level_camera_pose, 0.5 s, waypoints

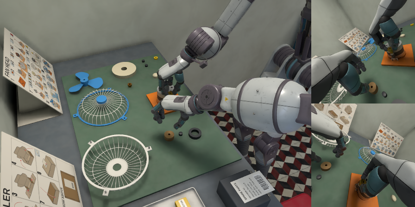R 46 737 865, 2 100 -2, -100 1 -5, 5, tips 15 39 152, 24 73 154, 9 54 82. L 36 741 700, -19 98 9, 89 21 -41, 44, tips 21 -26 153, 34 -90 154, 9 -90 154. Base. Camera 844, -1 68 73, 100 2 0
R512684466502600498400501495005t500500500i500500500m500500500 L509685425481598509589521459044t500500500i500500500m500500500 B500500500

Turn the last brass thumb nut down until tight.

R511684466501600499400501498000t503505499i501496499m500500498
